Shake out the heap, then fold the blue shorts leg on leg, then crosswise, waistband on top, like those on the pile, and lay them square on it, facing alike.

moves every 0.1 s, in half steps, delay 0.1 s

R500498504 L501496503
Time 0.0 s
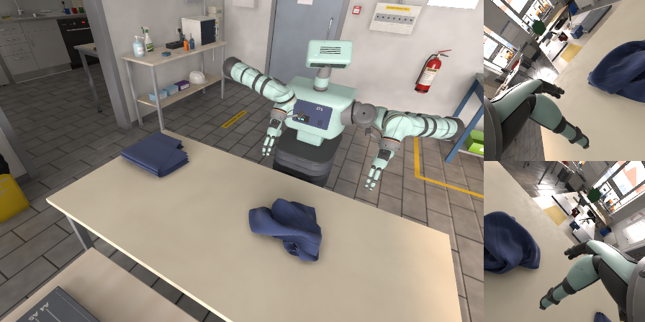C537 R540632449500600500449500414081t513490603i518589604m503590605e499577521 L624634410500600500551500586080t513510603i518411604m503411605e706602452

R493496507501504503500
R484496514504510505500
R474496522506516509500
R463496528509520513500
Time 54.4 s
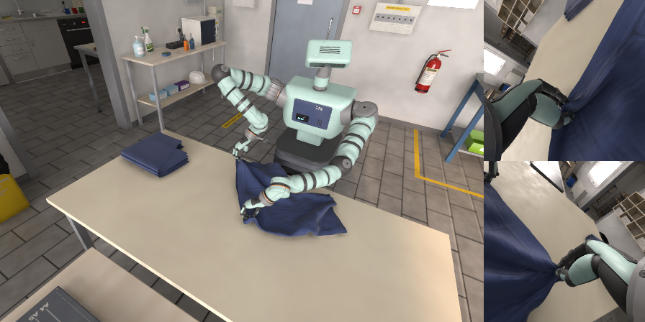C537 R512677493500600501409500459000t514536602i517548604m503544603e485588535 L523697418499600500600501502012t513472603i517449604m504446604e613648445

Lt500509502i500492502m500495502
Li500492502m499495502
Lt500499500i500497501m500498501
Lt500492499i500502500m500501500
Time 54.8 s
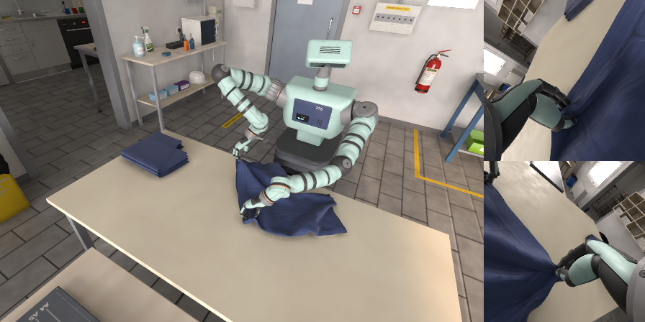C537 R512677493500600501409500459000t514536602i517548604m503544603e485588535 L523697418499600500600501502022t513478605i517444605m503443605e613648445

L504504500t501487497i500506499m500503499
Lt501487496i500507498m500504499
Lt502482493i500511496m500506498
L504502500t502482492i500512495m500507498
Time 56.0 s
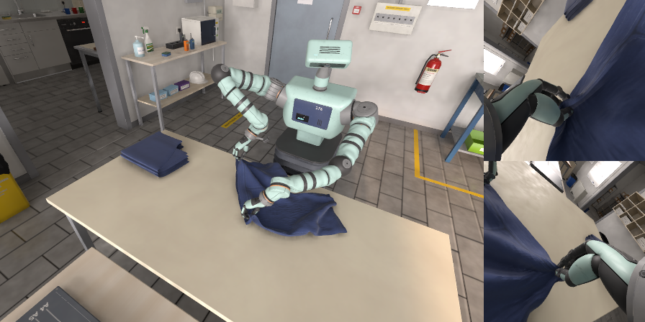C537 R512677493500600501409500459000t514536602i517548604m503544603e485588535 L523697418500600500600500502000t513463601i520451604m504451603e613648445

Lt504474484i497520490m500509496
Lt504472483i496521489m501510496
Li496522489
Lm501510496
Lt505472482m501511495
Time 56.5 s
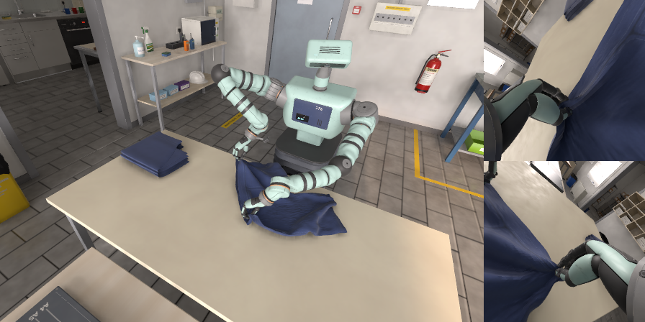C537 R512677493500600501409500459000t514536602i517548604m503544603e485588535 L523697418500600500600500502000t513462602i519452605m504452604e613648445

Li497523488
Lt505471482
Li497523488
hold
R502492501 L504496500t505471481
R502476501 L506478502
R503458499498498499500 L506454502500498500500
R504440498 L511426502500496500500m500512494
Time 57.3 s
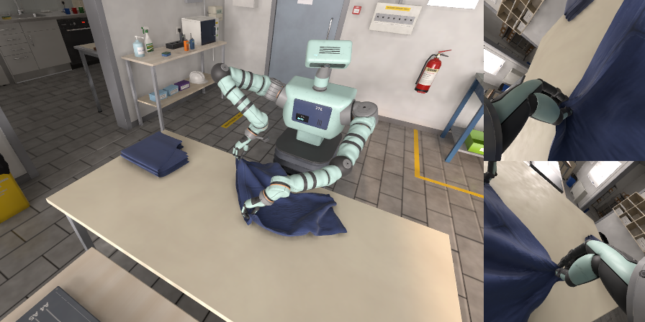C537 R511674492500600500409500459000t514536602i517548604m503544603e485585538 L523694418500600500600500502000t513462602i519451605m504452604e615647444

R506428499500496500500 L517410504500494500500
R508424498500494500500 L519406503500494500500i497524487
R509426497499494502500 L522408502500494500500
R512428493499492502500 L528412501502492501500
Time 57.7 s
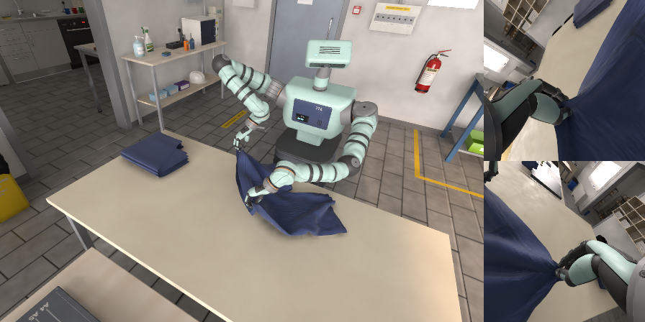C537 R512659492500600499411500455000t514536602i517548604m503544603e486577547 L526675418500600499600500507000t513462602i519452605m505452604e620640438

R515430491500488504500 L536416499501488503500
R518432490498486506500 L544416498500486504500
R523434491497484505500 L550420499500484507500
R526436488496482507500 L555424500500482507500
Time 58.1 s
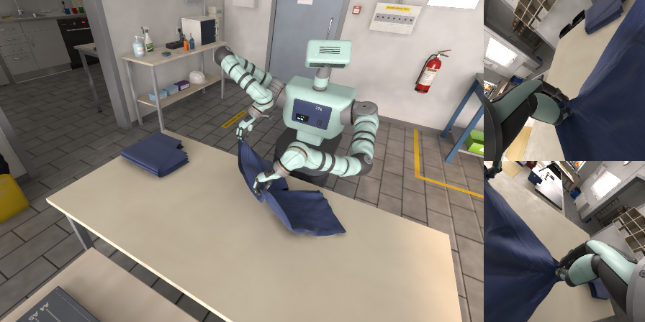C537 R515644489497600498415497447000t514536602i517548604m503544603e489571553 L534657418497600499599503516000t512462602i519452605m505452604e629634432

R528440487496482507500 L559426497500482507500
R526442486496482507500 L562428497497482508500
R526442486494480506500 L562430497497482508500
R529444485494480506500 L563432498498480506500
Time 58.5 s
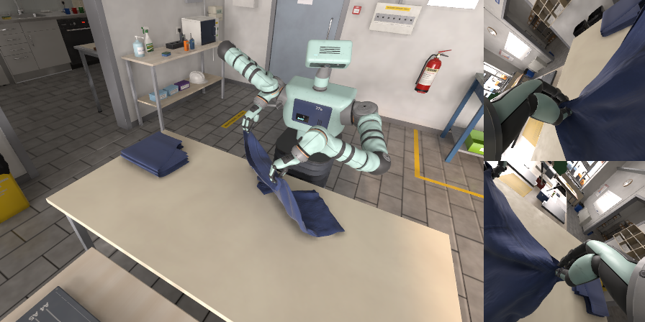C537 R521631486493600494424491436000t514537602i517548604m503544603e492566555 L547641417491600496595510530000t512462602i519452605m505452604e642627428

R528444487494480506500 L565432499498480506500
R529444488494480506500 L567432500498480506500
R529444485495480504500 L567432500498482506500
R529444485496482502500 L567432500498482503500m499512494
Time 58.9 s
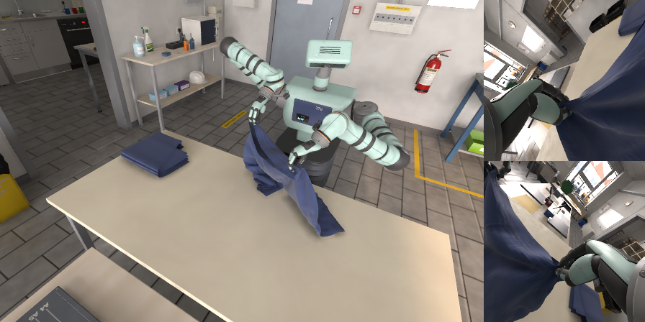C537 R527619483490599488436485425000t514537602i517548604m503544603e495562557 L561626416487599493589515544000t512462602i519452605m505452604e655619427

R529444485496482502500e514484504 L565434502499480502500
R527444484496482502500i499476488 L564434503499482502500
R527444484497484501500 L564434503499482502500
R527444484497484501500 L565434506499482502500
